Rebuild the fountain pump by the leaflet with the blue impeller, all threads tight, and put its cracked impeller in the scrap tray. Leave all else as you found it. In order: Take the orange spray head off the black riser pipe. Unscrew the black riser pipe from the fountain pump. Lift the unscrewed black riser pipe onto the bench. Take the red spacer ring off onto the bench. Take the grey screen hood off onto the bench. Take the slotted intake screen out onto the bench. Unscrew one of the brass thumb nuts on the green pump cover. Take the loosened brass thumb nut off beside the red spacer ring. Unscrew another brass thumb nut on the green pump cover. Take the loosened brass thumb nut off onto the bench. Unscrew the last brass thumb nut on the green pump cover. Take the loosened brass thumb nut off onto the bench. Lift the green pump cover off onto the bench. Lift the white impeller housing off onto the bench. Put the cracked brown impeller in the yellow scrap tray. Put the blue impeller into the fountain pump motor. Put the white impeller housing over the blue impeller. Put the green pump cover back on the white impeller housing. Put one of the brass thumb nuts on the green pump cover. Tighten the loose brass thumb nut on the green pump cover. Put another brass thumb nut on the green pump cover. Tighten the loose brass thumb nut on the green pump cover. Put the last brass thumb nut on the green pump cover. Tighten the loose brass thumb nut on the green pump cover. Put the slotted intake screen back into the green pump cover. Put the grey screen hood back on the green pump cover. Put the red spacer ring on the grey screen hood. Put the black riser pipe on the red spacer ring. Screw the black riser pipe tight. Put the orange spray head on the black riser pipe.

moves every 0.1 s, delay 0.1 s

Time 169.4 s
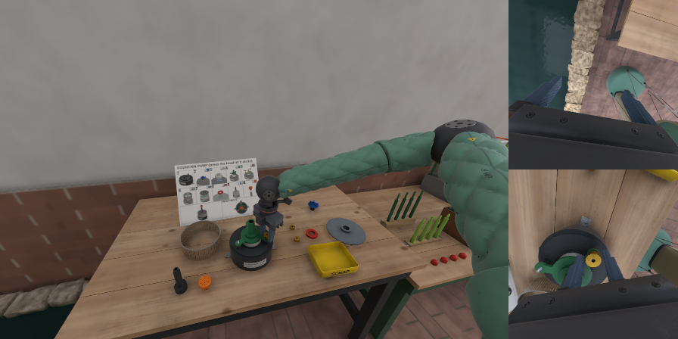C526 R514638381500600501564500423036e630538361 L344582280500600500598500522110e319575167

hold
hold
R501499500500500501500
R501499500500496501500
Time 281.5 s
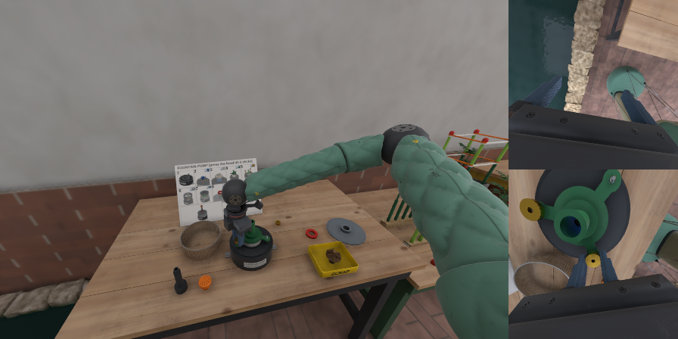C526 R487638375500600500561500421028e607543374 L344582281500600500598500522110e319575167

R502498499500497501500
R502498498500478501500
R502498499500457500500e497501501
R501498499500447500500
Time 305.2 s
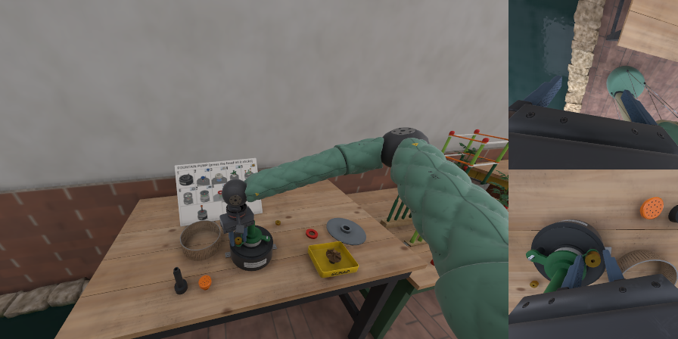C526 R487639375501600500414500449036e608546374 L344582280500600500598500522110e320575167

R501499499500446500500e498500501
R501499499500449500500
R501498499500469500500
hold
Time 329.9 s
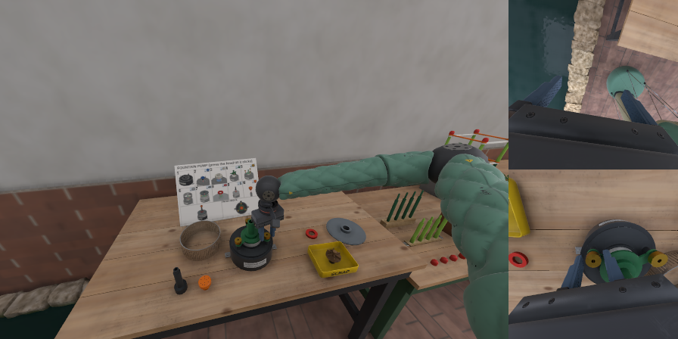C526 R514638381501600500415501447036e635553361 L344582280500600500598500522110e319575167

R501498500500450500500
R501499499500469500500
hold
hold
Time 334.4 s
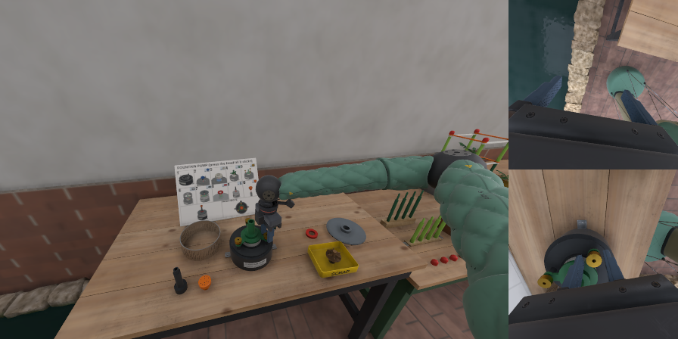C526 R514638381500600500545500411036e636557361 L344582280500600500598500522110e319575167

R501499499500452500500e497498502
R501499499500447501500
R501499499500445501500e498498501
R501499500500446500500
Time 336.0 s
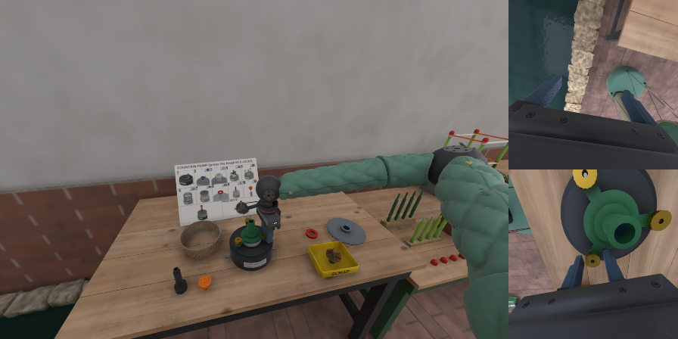C526 R514639381500600500455500589036e635554361 L344582280500600500598500522110e319576167

R501499499500445500500
R501498499500446500500e497499502
R502499499500446500500
R501499500500446500500e497499502
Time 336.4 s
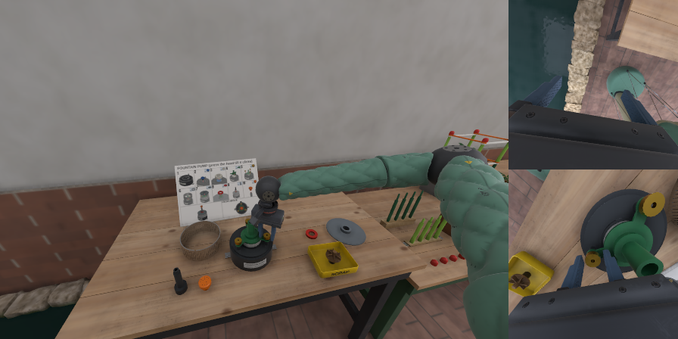C526 R514639381501600500404501527036e635554361 L344582280500600500598500522110e319576167

R501499500500445500500
R501498499500447500500e497498502
R501498499500447500500
R501499499500446500500e497499502
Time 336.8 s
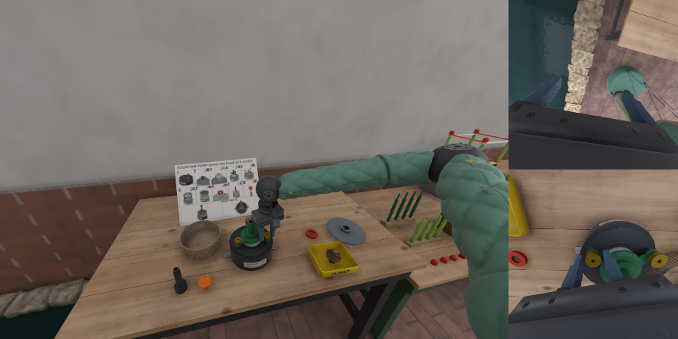C526 R514639381500600500415500447036e635553361 L344581280500600500598500522110e319575167

R501500499500458500500
R501498500500479500500
hold
R501499499
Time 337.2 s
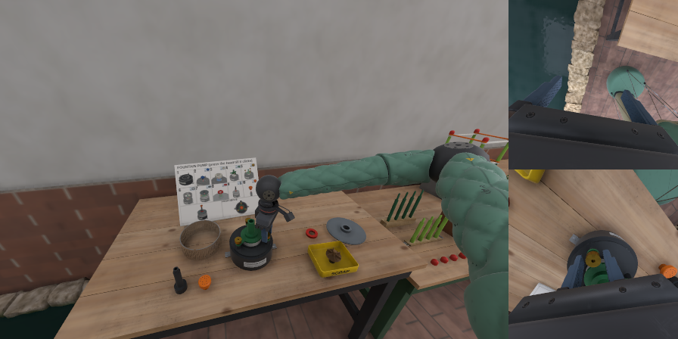C526 R514638381500600500459500409036e635552361 L344581280500600500598500522110e319575167

R501500499500501500464
R501499499
hold
hold
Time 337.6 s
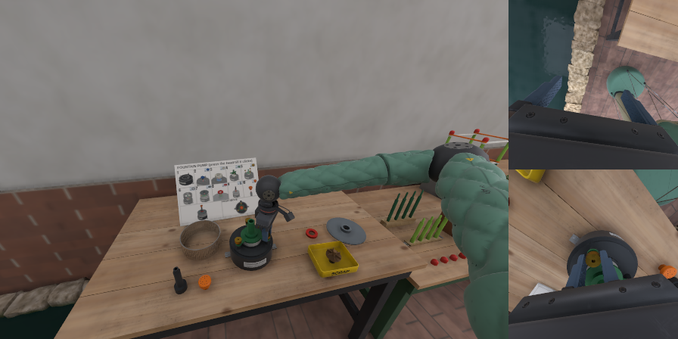C526 R514638381500600500459500409025e635552361 L344581280500600500598500522110e319575167

R501499500500512500500
R501499500500534500500e498500502
R501499500500549500500
R501499499500553500500
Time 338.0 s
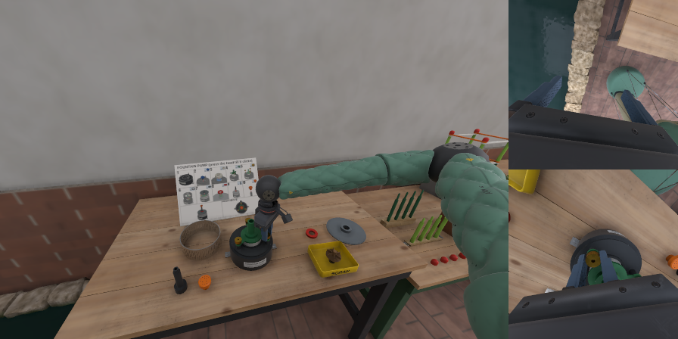C526 R514638381500600500438500422025e635552361 L344581280500600500598500522110e319575167

R501499499500556500500e498502502
R501499499500554500500
R501499499500554500500e498501502
R501499499500553500500
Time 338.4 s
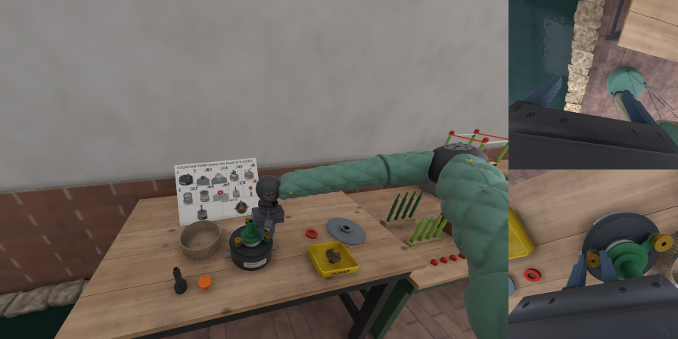C526 R514639381500600500400500493025e635553361 L344581280500600500598500522110e319575167

R501499499500553500500e497502502
R501499499500554500500
R501499499500554500500e497502502
R501499499500555500500
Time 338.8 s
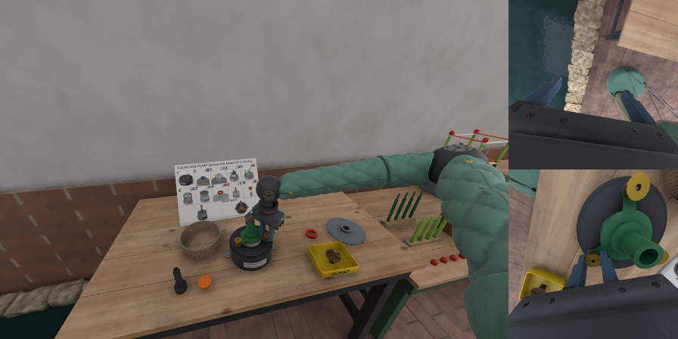C526 R514639381500600499420500560025e635554361 L344582280500600500598500522110e319576167

R501499499500555500500
R501499500500554500500e497502502
R501498500500553500500
R500499500500554500500e495502503
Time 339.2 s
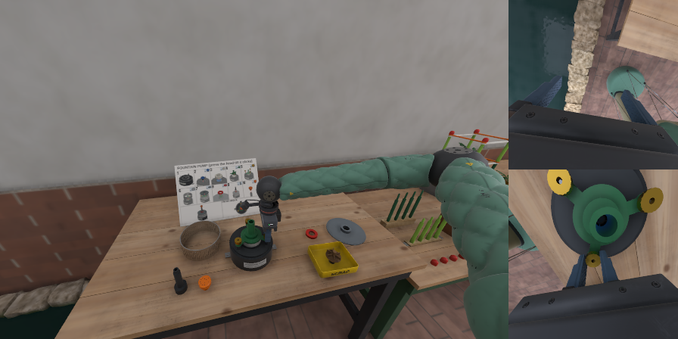C526 R514639381500600500501500600025e636555361 L344582280500600500598500522110e319576167

R500499500500554500500
R500499500500555500500e498502502
R501499500500554500500
R501499500500553500500e497502502
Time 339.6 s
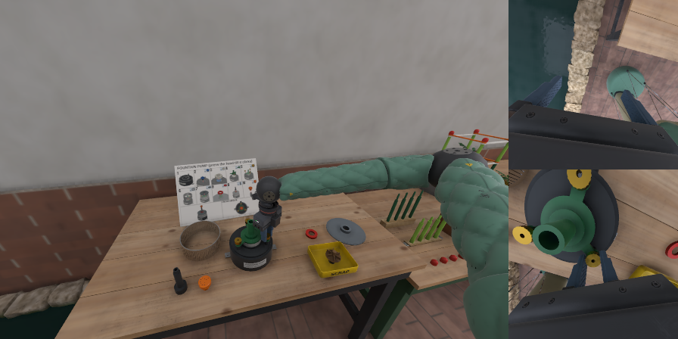C526 R514639381500600500575500566025e635555361 L344582280500600500598500522110e319576167

R501499500500554500500
R501499500500554500500
R501499500500554500500e498502502
R501499500500554500500
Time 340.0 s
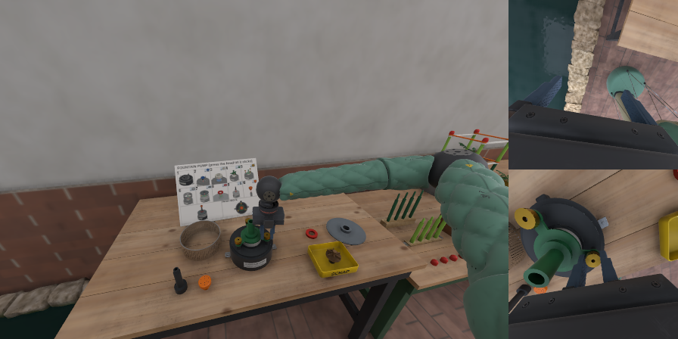C526 R514639381500600500600500491025e636557361 L344582280500600500598500522110e319575167

R501499500500554500500e495501503
R501499500500555500500
R501498500500542500500
R501498500500520500500
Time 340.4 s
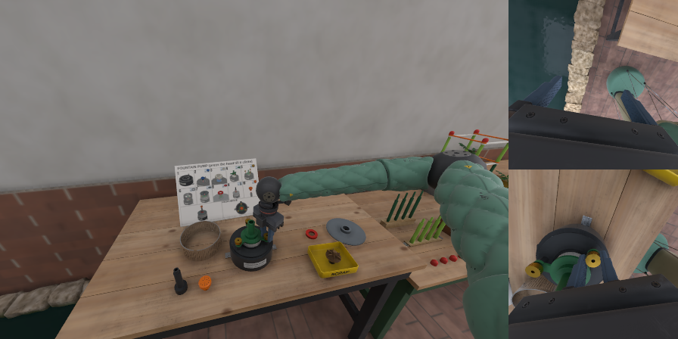C526 R514640381500600500560500420025e636558361 L344582280500600500598500522110e319576167

hold
hold
R501498500500500500511
hold
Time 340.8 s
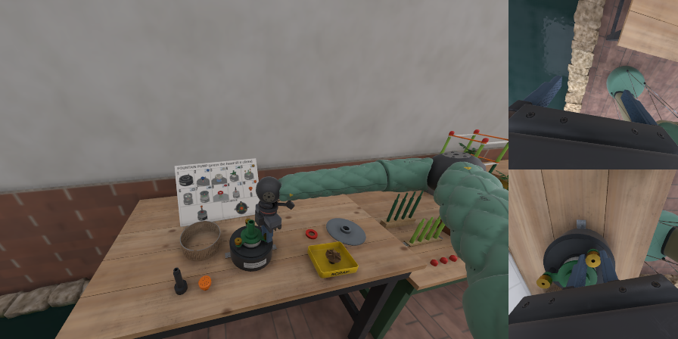C526 R514640381500600500545500411025e636559361 L344582280500600500598500522110e319576167

hold
hold
R501499499500496500500
R501499499500477500500e497499502
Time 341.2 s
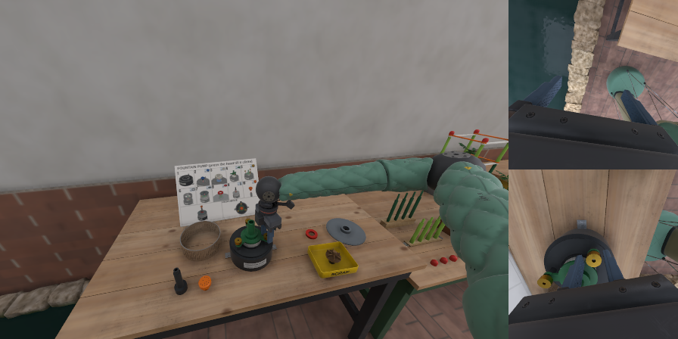C526 R514639381500600500545500411036e636558361 L344582280500600500598500522110e319576167

R501499499500456500500
R501499499500447500500e497497502
R501499499500446500500
R501499499500445500500e498497502
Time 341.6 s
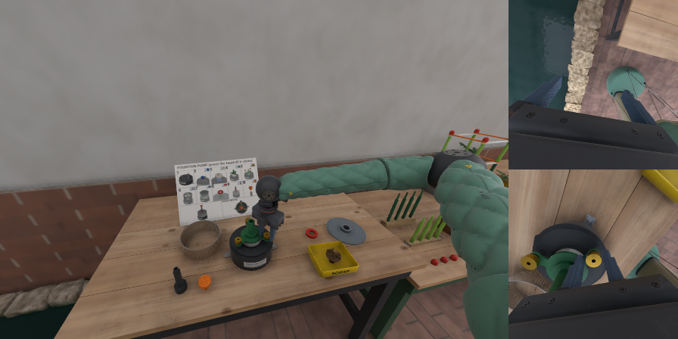C526 R514638381500600500579500439036e636556361 L344581280500600500598500522110e319575167

R501499499500446501500
R501498499500446501500
R502499499500446500500e496499502
R501499500500445500500
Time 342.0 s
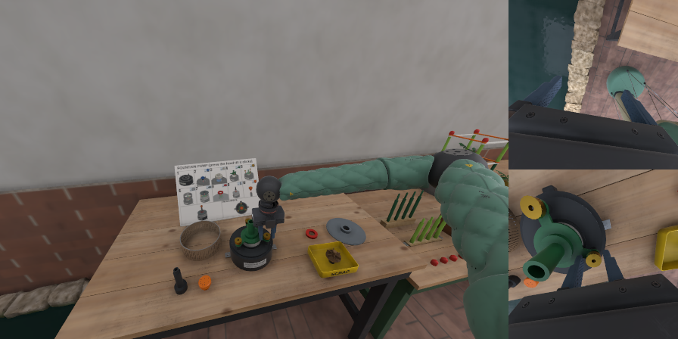C526 R514639381499600500596501527036e636557361 L344582280500600500598500522110e319576167

R501499500500445500500e495498503
R501499499500446500500
R501499499500447500500e498498502
R501499499500447501500
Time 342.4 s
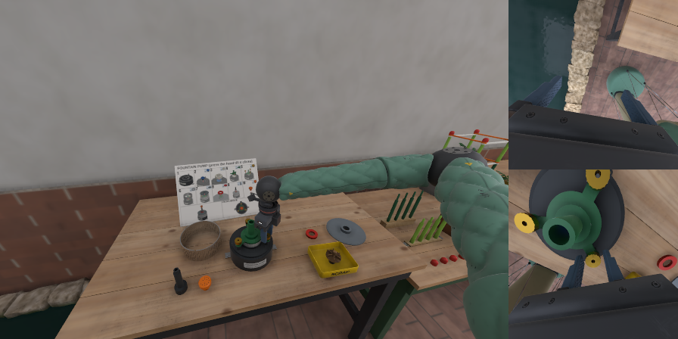C526 R514639381500600500544500590036e635556361 L344582280500600500598500522110e320576167

R501498500500446501500e496499502
R502499499500446500500
R501499499500446500500
R501499499500445500500e495499503
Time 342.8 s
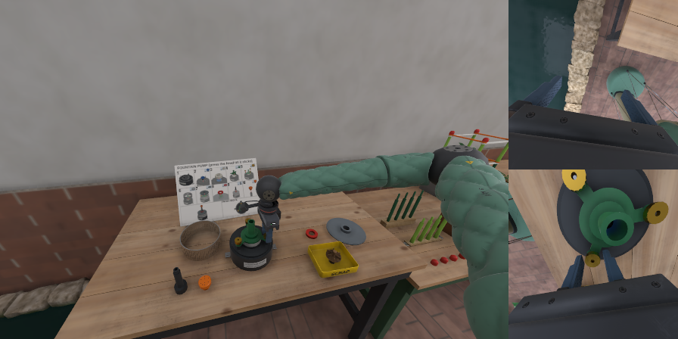C526 R514639381500600499465501594036e635554361 L344582280500600500598500522110e319576167

R501499499500447500500
R501499499500447500500e498499502
R501499499500446500500
R501498500500445500500e498498502
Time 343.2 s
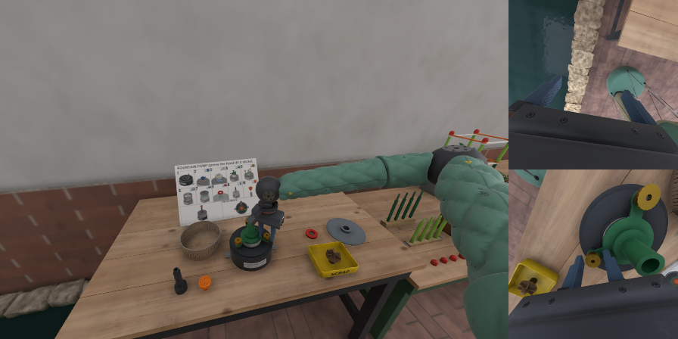C526 R514639381500600499412501547036e635554361 L344582280500600500598500522110e319576167

R501499500500446500500
R501499499500447500500e498498502
R501499499500445500500
R501498500500445500500e497498502
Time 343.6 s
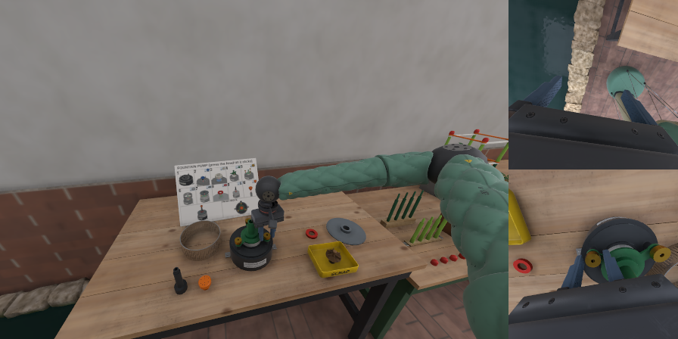C526 R514639381501600500410501457036e635553361 L344582280500600500598500522110e319576167

R501499499500449500500
R501498499500469500500
R501499499500490500500
hold
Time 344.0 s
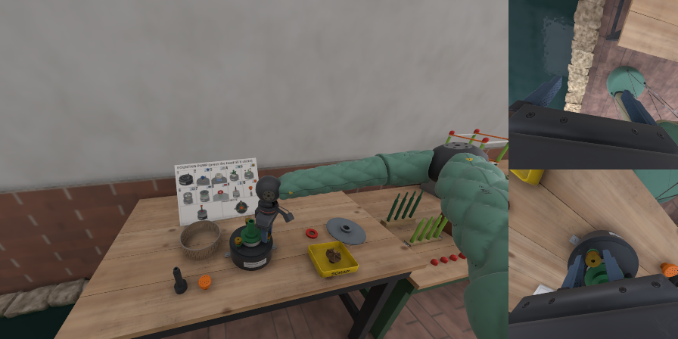C526 R514638381501600500458500409036e635552361 L344581280500600500598500522110e319575167

R501499499500500500464
hold
hold
hold
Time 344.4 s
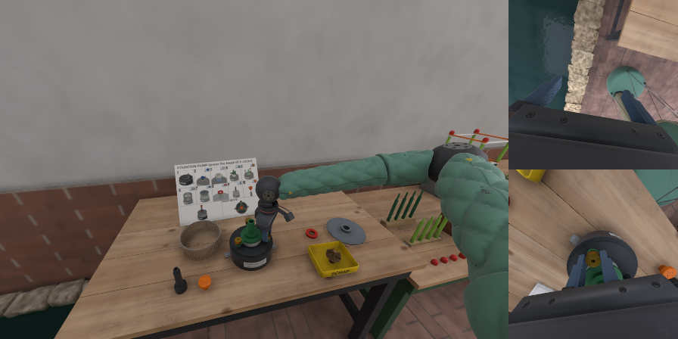C526 R514639381501600500459500409025e635552361 L344581280500600500598500522110e319575167

R501499500500504501500
R501499500500523501500e496500502
R501499500500544500500
R501499500500553500500
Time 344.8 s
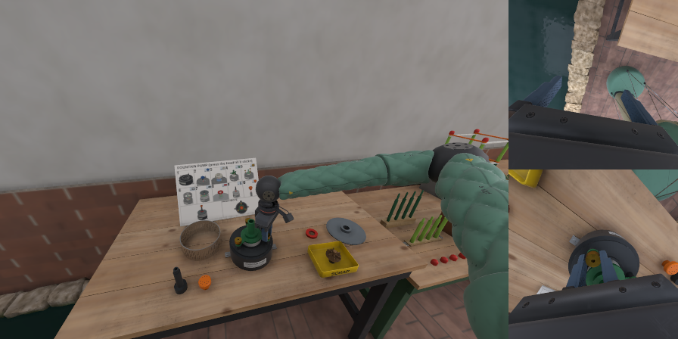C526 R514639381500600500446500416025e635552361 L344581280500600500598500522110e319576167

R501499499500554500500e497502502
R501499499500554500500
R501499499500555500500e497502502
R501499499500554500500
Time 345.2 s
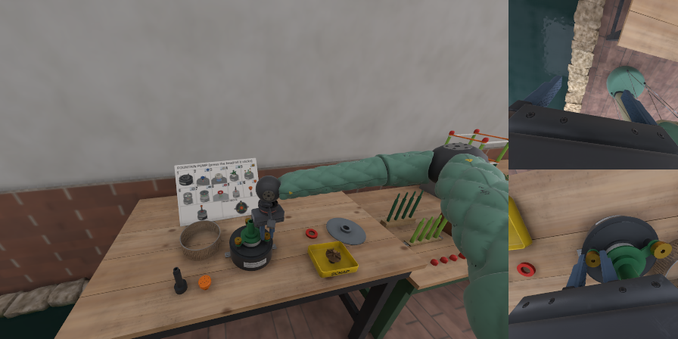C526 R514639381500600500402500482025e635553361 L344582280500600500598500522110e319575167

R501499499500553500500e497502502
R501499499500554500500
R501499499500555500500
R501499499500555500500e497502502
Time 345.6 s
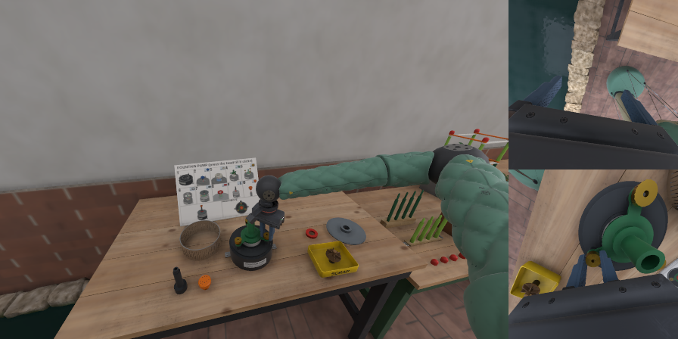C526 R514639381500600500420500560025e635554361 L344581280500600500598500522110e319575167

R501499499500554500500
R501499500500555500500e497501502
R501499500500554500500
R500499500500553500500
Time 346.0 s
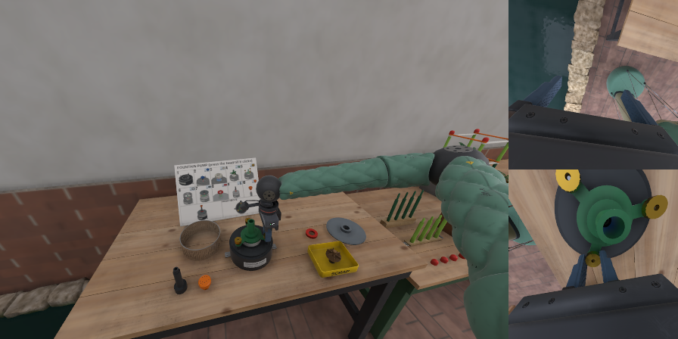C526 R514639381500600500481500598025e635554361 L344581280500600500598500522110e319576167

R500499500500555500500e496502503
R501499500500554500500
R501499500500554500500e497502502
R501499500500555500500
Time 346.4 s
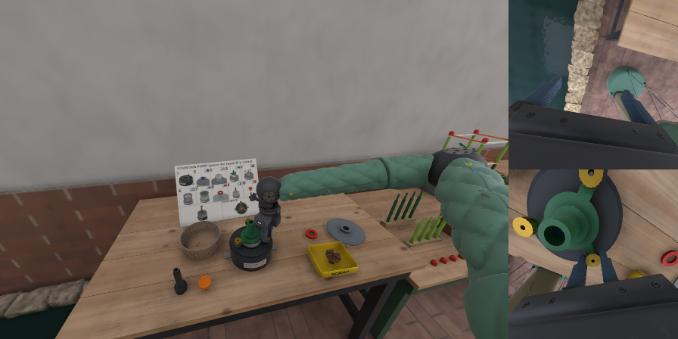C526 R514640381500600500567500575025e636556361 L344582280500600500598500522110e319576167

R501499500500554500500e497503502
R501499500500555500500
R501499500500555500500e497502502
R501499499500556500500
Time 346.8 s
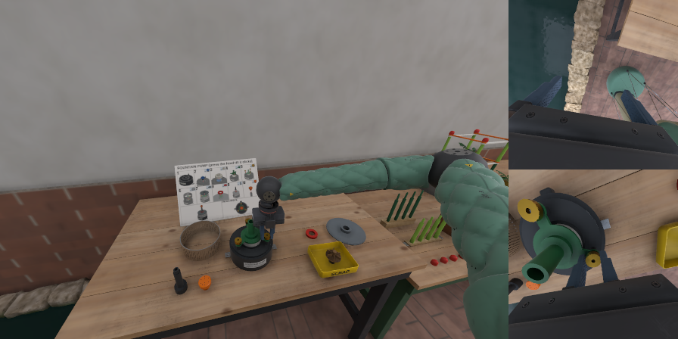C526 R514639381500600500600500503025e636557361 L344582280500600500598500522110e319575167

R501499499500555500500e498503502
R500499499500556500500
R500499499500552500500e496502503
R500499499500533500500
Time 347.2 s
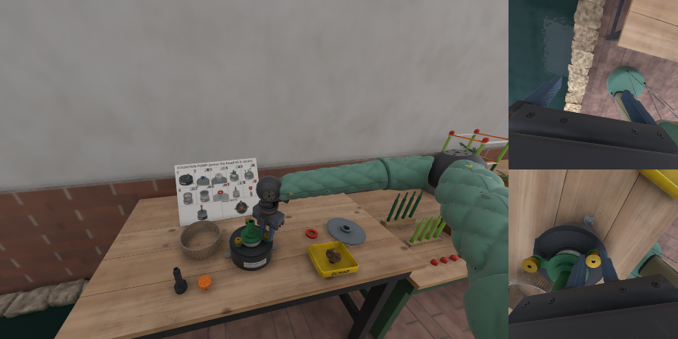C526 R514639381500600500569500428025e636557361 L344581280500600500598500522110e319575167

R501499500
hold
hold
R501499500500501501515
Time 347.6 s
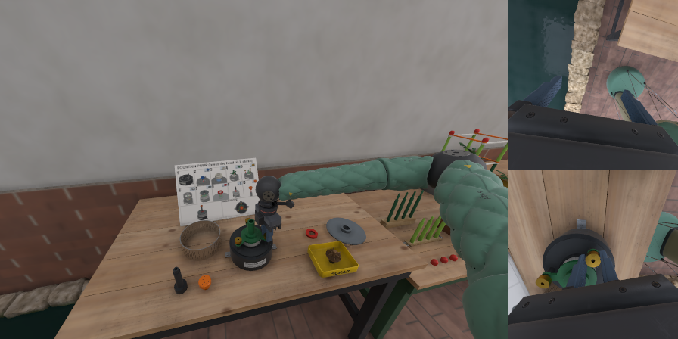C526 R514639381501600500546500411025e636557361 L344581280500600500598500522110e319575167

hold
hold
hold
hold
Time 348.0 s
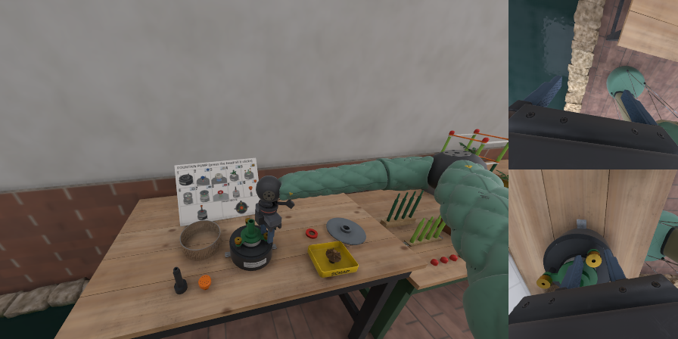C526 R514639381500600500546500411040e636557361 L344581280500600500598500522110e319575167

hold
R501492499
R501479499
R500465499501495500500
R499454499501486500500e496480500
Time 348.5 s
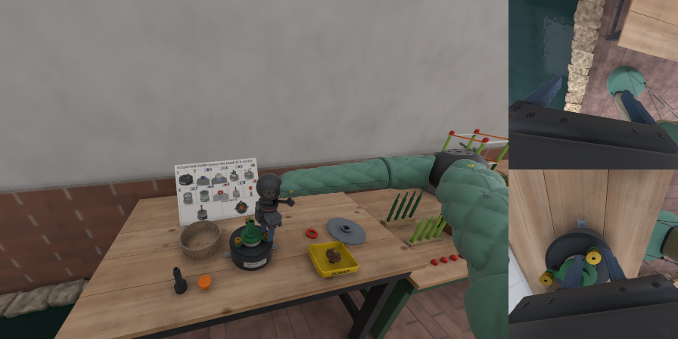C526 R514637381500600500545500411040e636556360 L344581280500600500598500522110e319575167

R492455498500475500490e489478504
R481463498500463500500e481483510
R471477497500456500500e470492517
R464489497500455499500e465496521
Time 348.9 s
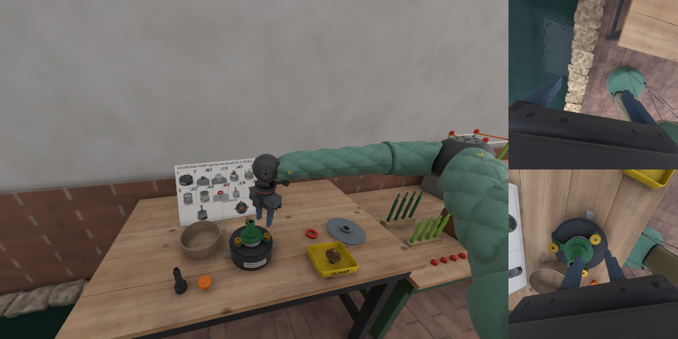C526 R509617381500600501575501434030e633547362 L344581280500600500598500522110e319576167

R462499496500455500500e459502522
R462505496500455500500e459506521
R462509495500455501500e461507519
R464512495500456501500e459510518
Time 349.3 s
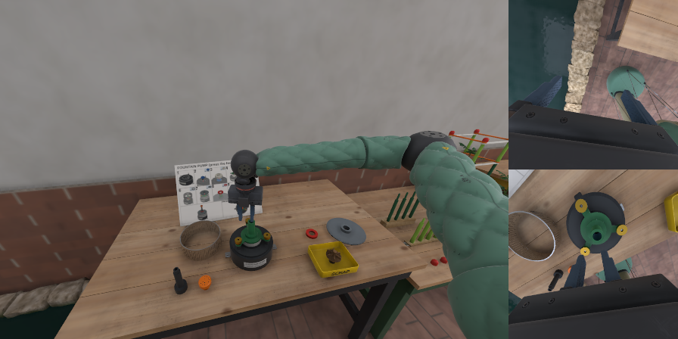C526 R493616379500600500600500497030e618547370 L344582280500600500598500522110e320575167

R464515495500454500500e460511517
R464516496500454500500
R465519496500455501500
R466519496500455501500
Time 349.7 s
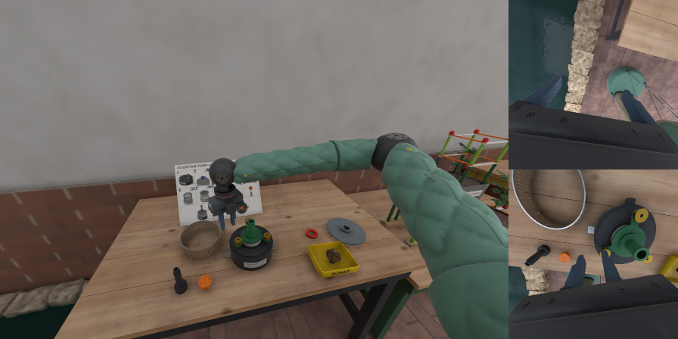C526 R476623378501600500579500562030e601551377 L344581280500600500598500522110e320575167

R468520496501456501500e462513510
R468522496500455501500e462514509
R469523497500458501500e462516507
R471526496500462501500 Le498500503
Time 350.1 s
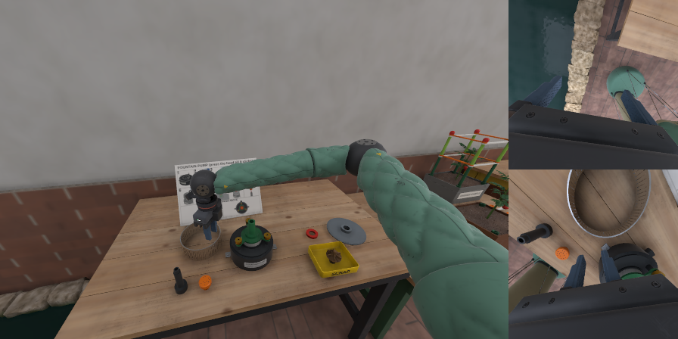C526 R463631376500600500529500596030e586557381 L344582280500600500598500522110e320575167

R477524497501473500500
R485518498501486500500
R494513498
R499504499500499501500
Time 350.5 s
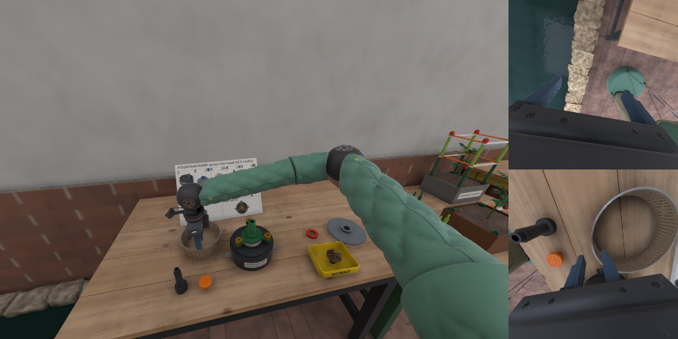C526 R451643375501600500479500598030e574562383 L345582280500600500598500522110e320575167

R501500500
hold
hold
R500511499
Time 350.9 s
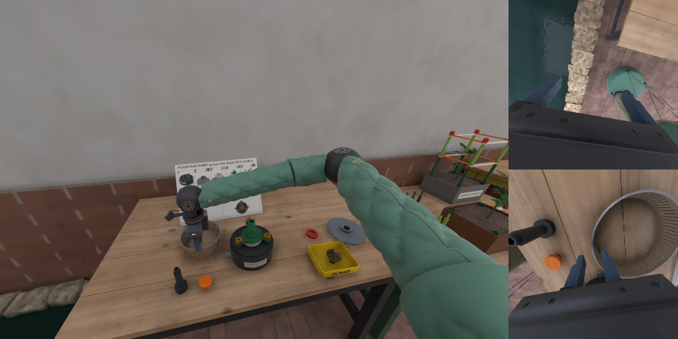C526 R450645375500600500478500598030e573563383 L345581280500600500598500522110e320575167

R501523499
R502525500
R502519500
R501511499
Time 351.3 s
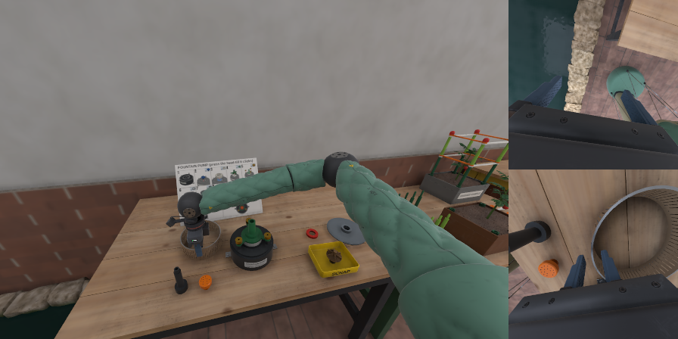C526 R450653375500600499479501598030e573568383 L345581280500600500598500522110e320575167

hold
R501499499
hold
hold
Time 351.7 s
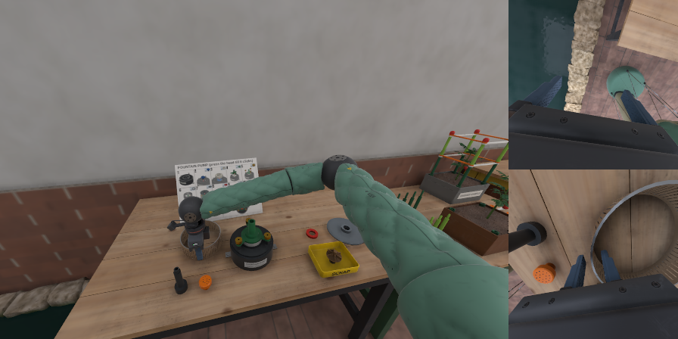C526 R450656375500600500479500598030e572570383 L345581280500600500598500522110e320575167

R501499500500500500470
hold
hold
hold
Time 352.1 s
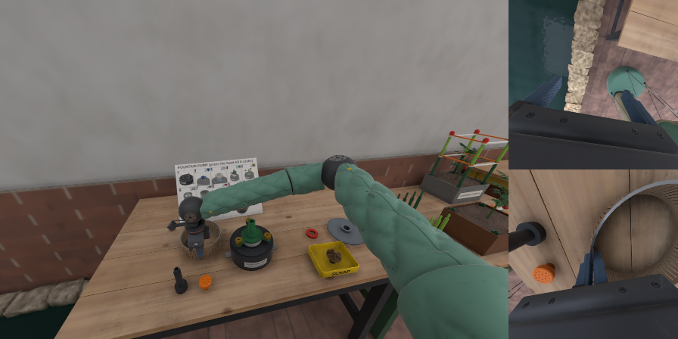C526 R450656375500600500479500598003e572570383 L345581280500600500598500522110e320575167

R501496499
R501485499
R501471499
R503457499
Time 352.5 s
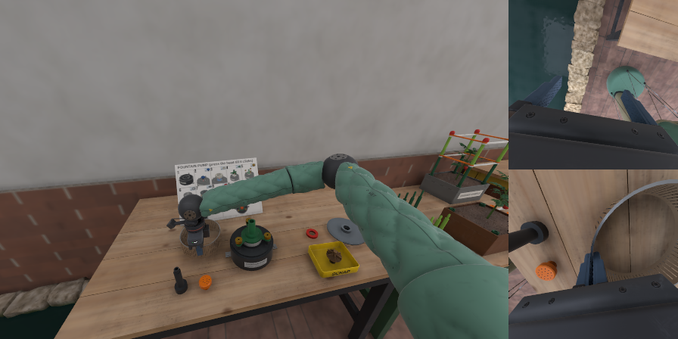C526 R450652375500600499479501598003e573568383 L345581280500600500598500522110e320575167

R505448498
R509446498
R515449497
R523450496e520474496
